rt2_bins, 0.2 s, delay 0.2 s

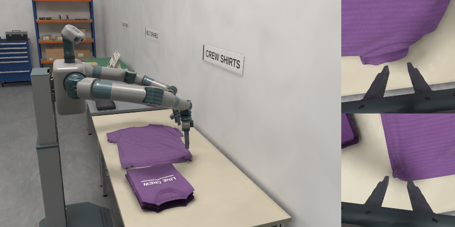R 709 -292 909, 8 -3 -100, 39 92 0, 51. L 821 185 874, 21 0 -98, 0 100 0, 51. Base. Camera 14 -1979 1750, 31 89 -33, 95 -32 1

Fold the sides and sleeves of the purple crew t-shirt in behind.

0 128 128 128 128 128 128 154 128 128 128 128 128 128 154 128 128 128
